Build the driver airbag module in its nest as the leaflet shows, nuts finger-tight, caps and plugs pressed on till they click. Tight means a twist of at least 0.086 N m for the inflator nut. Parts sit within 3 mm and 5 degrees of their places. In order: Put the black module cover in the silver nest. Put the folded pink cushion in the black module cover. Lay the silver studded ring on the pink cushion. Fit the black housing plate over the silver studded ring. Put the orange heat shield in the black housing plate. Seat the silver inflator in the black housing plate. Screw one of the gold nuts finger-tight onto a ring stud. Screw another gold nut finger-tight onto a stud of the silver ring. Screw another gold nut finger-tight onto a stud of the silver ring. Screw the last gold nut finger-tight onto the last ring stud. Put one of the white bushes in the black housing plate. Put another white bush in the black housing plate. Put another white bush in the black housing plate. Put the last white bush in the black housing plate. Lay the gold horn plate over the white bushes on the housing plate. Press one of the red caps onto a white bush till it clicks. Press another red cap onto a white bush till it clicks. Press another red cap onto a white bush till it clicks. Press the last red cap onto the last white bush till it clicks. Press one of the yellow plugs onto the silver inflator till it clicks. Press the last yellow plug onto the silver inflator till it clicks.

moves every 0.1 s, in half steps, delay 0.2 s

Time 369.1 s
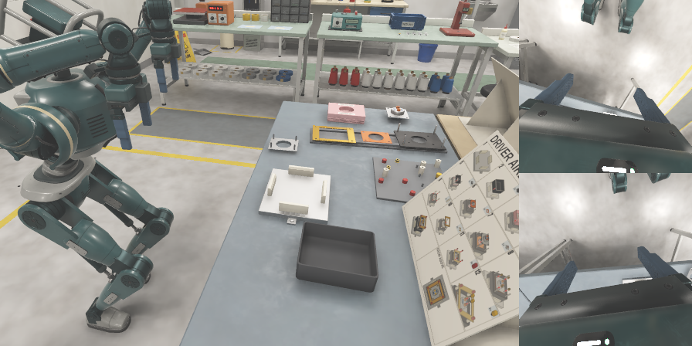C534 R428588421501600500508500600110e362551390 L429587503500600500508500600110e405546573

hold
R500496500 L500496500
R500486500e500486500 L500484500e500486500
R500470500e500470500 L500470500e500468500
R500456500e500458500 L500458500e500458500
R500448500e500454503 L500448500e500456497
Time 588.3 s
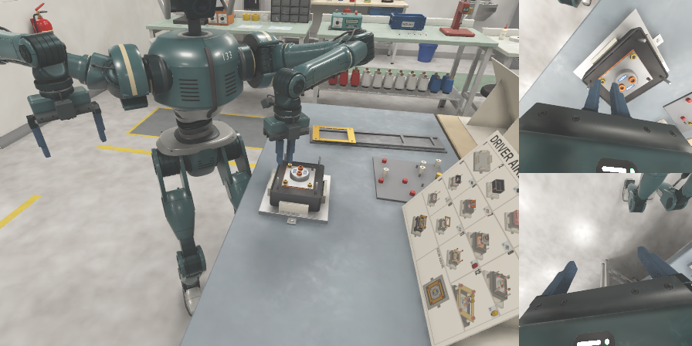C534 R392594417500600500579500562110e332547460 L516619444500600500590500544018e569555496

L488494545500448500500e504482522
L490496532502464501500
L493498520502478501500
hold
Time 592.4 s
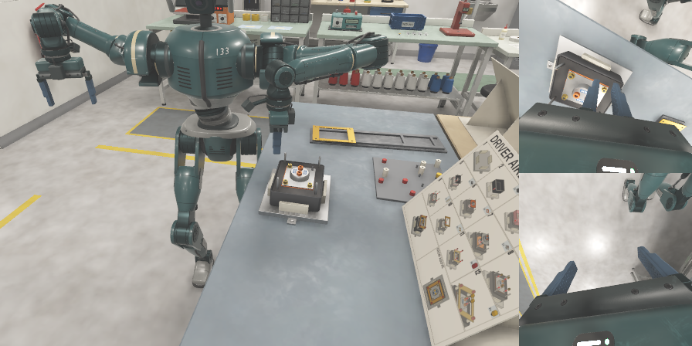C534 R359594482500600500599500515110e327547550 L514619457500600500490500600022e579558494

L583506492500408500500
L582508494501408498500
L583508492501408498500
L582508494500410500500
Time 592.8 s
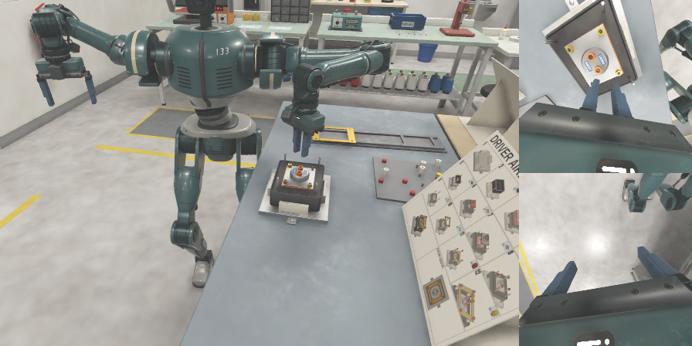C534 R359594482500600500599500515110e327547550 L531620455499600500432499573022e586565507

L583506492498408499500
L582506494498410499500
L581508493500410500500
L583508492500408500500
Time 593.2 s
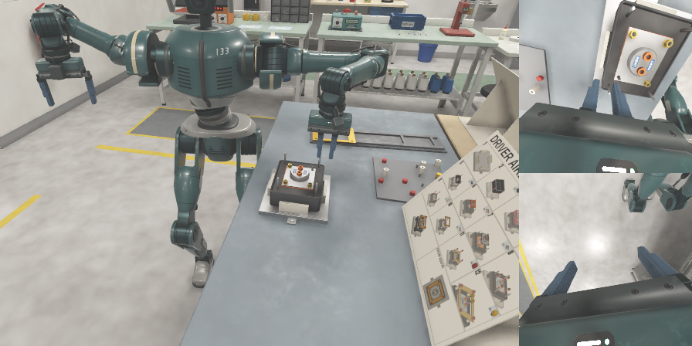C534 R359594482500600500599500515110e327547550 L546622454499600500403499523022e589571517

L583506492500410500500
L582506494500410500500
L582508494500408500500
L582508491500408500500
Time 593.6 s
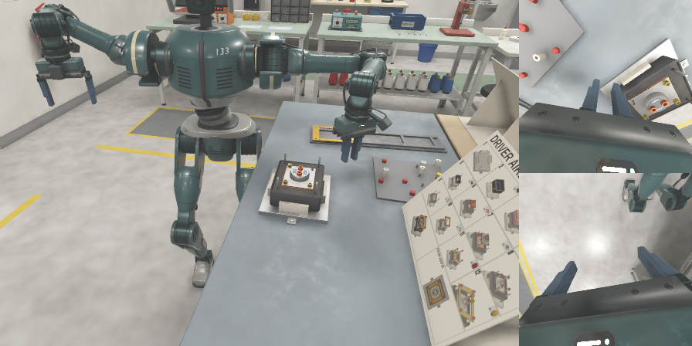C534 R359594482500600500599500515110e327547550 L566624452500600500413500452022e590575524

L581508493500410500500
L582508494500410500500
L581508493500410500500
L582506491500408500500
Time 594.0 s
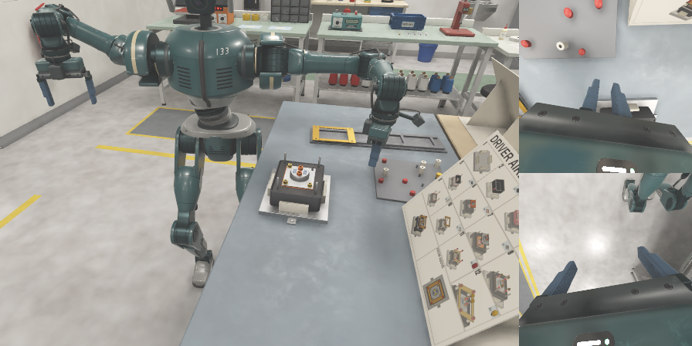C534 R359594482500600500599500515110e327547550 L583625451500600500462500408022e590575526

L582508491500408500500
L581508493500410500500
L581508493500410500500
L581508493500410500500
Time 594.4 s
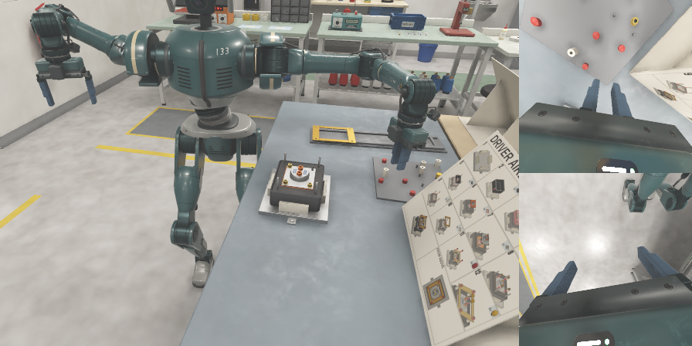C534 R359594482500600500599500515110e327547550 L600627450499600500526500404022e590575524

L576508492500416500500e495486465
Re502494501 L571512493500422500500e493478461
L561528494501432498500
L552542495501442498500
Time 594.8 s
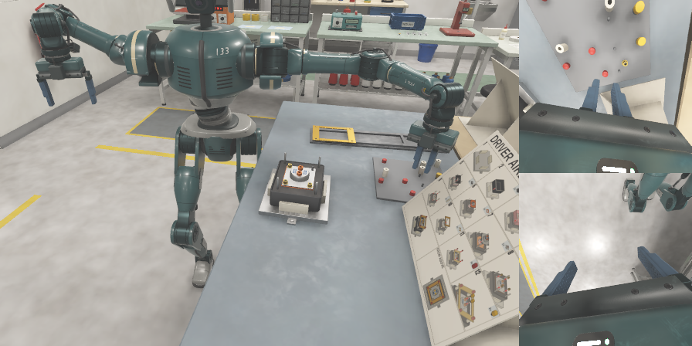C534 R359594482500600500599500515110e327547550 L615628448499600500574500433022e589573518

L531546497500466500500
L511538498
L501520498
hold
